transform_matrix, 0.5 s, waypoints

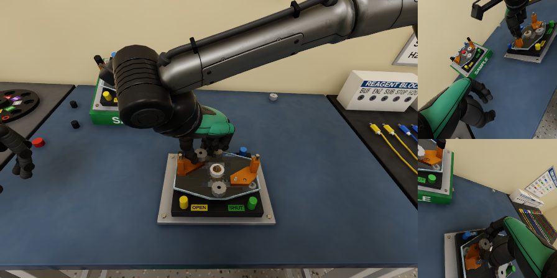R 442 -97 81, 1 -3 -100, 56 -83 3, 20, tips 15 29 124, 24 65 125, 6 64 125, -11 43 56, -22 42 51. L 428 205 109, 0 0 -100, -77 64 0, 21, tips 15 -28 125, 24 -65 126, 6 -64 126, -10 -40 66, -22 -39 60. Base. Head -16 32. Camera 176 -24 379, 69 -23 -69, -26 -96 6
right matrix: 0.828 0.560 0.014 0.442 0.561 -0.828 -0.026 -0.097 -0.003 0.029 -1.000 0.081; gripper: 0.020; thumb: 0.015 0.029 0.124; index: 0.024 0.065 0.125; middle: 0.006 0.064 0.125; ring: -0.011 0.043 0.056; little: -0.022 0.042 0.051
left matrix: -0.639 -0.770 -0.004 0.428 -0.770 0.639 0.002 0.205 0.001 0.004 -1.000 0.109; gripper: 0.021; thumb: 0.015 -0.028 0.125; index: 0.024 -0.065 0.126; middle: 0.006 -0.064 0.126; ring: -0.010 -0.040 0.066; little: -0.022 -0.039 0.060
base: 0.000 0.000 0.000
head: -0.273 0.557

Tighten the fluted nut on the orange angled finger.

right matrix: -0.041 0.999 0.026 0.441 0.999 0.041 0.003 -0.098 0.002 0.026 -1.000 0.081; gripper: 0.028; thumb: 0.015 0.025 0.124; index: 0.024 0.068 0.125; middle: 0.006 0.068 0.125; ring: -0.011 0.044 0.055
left matrix: -0.639 -0.769 -0.004 0.428 -0.770 0.639 0.002 0.205 0.001 0.004 -1.000 0.109; little: -0.021 -0.039 0.060
head: -0.275 0.556
